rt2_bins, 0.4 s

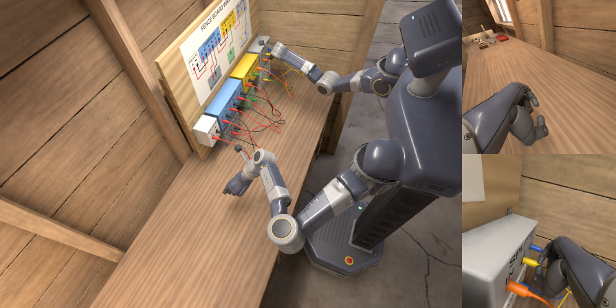R 683 -577 184, 44 -24 -87, -2 -97 26, 0, tips 16 38 106, 19 52 108, 7 45 63, -11 43 56, -22 42 51. L 553 277 115, 42 -13 -90, -30 -95 0, 10, tips 18 -29 106, 17 -65 108, 7 -43 74, -10 -40 66, -21 -39 59. Base. Camera 202 652 1047, 37 -46 -81, -89 -43 -16

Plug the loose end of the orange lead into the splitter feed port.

0 126 128 127 128 128 128 254 128 124 131 127 133 132 128 128 129 128 127 129 128 128 128 128 128 128 128 128 128 227 128 128 128 128 128 128 128 128 128 128 128 128 128 128 128 128 128 128
